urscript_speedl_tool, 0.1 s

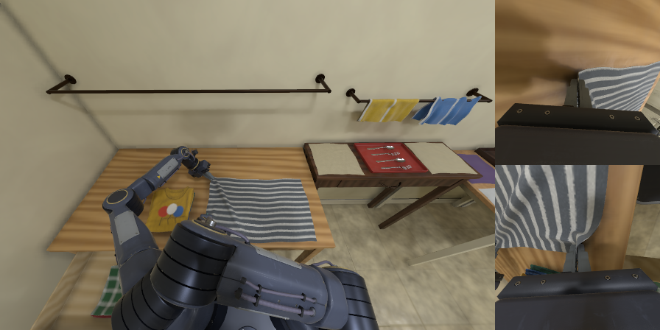R -178 748 275, -13 92 37, -5 37 -93, 2. L -202 751 559, 53 85 0, 85 -53 0, 2. Base. Head 0 49. Camera 1597, 0 75 66, 100 0 0

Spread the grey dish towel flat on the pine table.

speedl(in_tool([0.003, 0.001, 0.003, 0.00, 0.00, 0.00]), a=5) # right
rq_move(255) # right
speedl(in_tool([0.000, 0.000, 0.000, 0.00, 0.00, 0.00]), a=5) # left
rq_move(255) # left
set_base([0.000, 0.000, 0.00])
set_head([0.00, 0.00])
